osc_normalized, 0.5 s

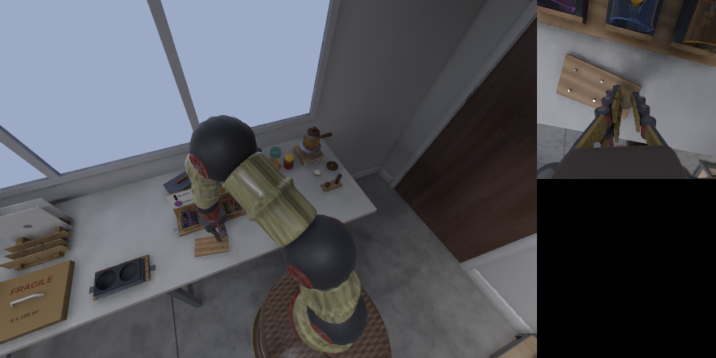R 473 202 897, 0 0 -100, 22 -97 0, 16. Base. Camera 47 165 1807, 55 -25 -80, -41 -91 0

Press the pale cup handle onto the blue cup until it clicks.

[0.180, 0.020, 0.397, -0.004, -0.007, -0.125, 0.87, 0.000, 0.000, 0.000]
